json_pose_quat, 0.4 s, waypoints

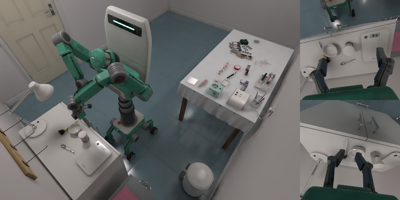R 378 -115 150, 42 -1 -91, 1 100 0, 31. L 466 86 227, 0 0 -100, 0 100 0, 116. Base. Camera 683 888 1300, -48 -40 -78, -63 78 -1
{"right": {"position": [0.378, -0.115, 0.150], "rotation": [0.217, 0.006, 0.976, -0.004], "gripper": 0.031}, "left": {"position": [0.466, 0.086, 0.227], "rotation": [0.001, 0.000, -1.000, -0.001], "gripper": 0.116}, "base": [0.000, 0.000, 0.000]}

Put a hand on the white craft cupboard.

{"right": {"position": [0.427, -0.129, 0.086], "rotation": [0.260, 0.007, 0.966, 0.000]}}
